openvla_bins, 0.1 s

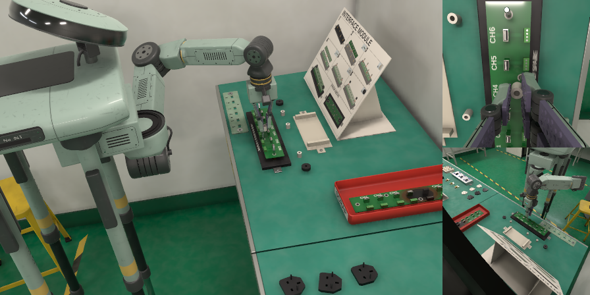R 135 -76 1509, 12 79 60, -99 16 -1, 11. Base. Camera 939, -11 -80 -59

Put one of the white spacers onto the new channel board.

127 128 128 128 128 128 15 128 128 128
